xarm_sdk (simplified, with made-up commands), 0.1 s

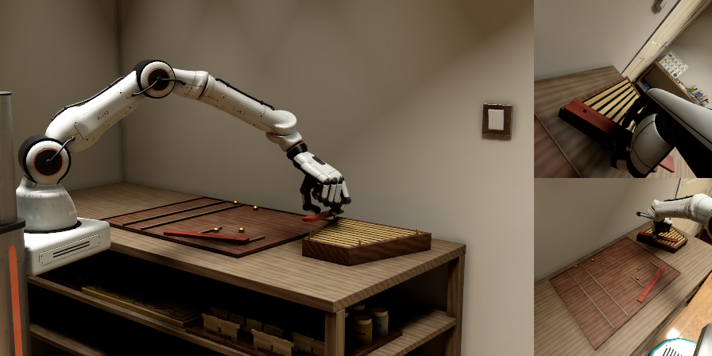R 634 -535 905, -2 0 -100, 8 -100 0, 13, tips 25 42 155, 25 89 157, 9 63 90, -14 61 80, -31 59 73. Base. Camera -1377 -1425 1414, 87 47 -18, 47 -88 0
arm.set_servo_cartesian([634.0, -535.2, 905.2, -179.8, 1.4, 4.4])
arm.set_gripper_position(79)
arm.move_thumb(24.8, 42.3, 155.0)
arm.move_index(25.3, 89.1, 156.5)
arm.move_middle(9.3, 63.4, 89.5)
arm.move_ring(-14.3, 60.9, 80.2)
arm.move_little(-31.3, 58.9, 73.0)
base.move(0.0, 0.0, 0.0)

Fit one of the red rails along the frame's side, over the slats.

arm.set_servo_cartesian([633.5, -533.6, 905.8, -179.8, 1.4, 4.4])
arm.set_gripper_position(0)
arm.move_thumb(25.5, 49.7, 152.2)
arm.move_index(26.4, 82.2, 153.6)
arm.move_middle(9.3, 63.4, 89.4)
arm.move_ring(-14.4, 60.7, 80.3)
arm.move_little(-30.8, 58.9, 73.0)
